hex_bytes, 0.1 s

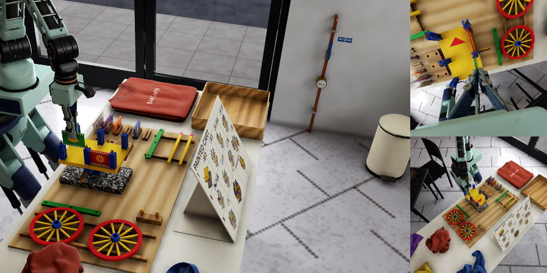R -356 840 1196, 0 100 0, -20 0 -98, 3. Base. Camera 1070, 4 57 82, 100 -7 0

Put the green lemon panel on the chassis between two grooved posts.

803805808800800800FFF800800800
